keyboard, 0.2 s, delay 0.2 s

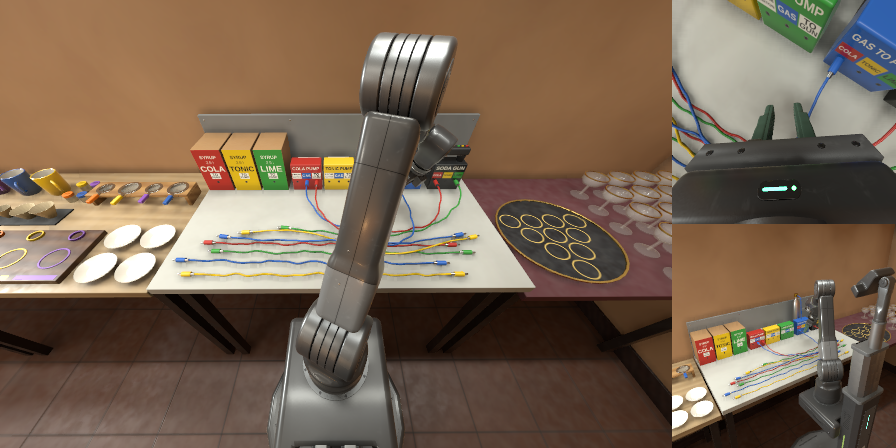R 225 491 658, -24 91 34, 80 -1 60, 27. Base. Head 0 46. Camera 600, 0 72 70, 100 0 0

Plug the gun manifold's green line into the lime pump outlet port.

> a45 f2 s12 q6
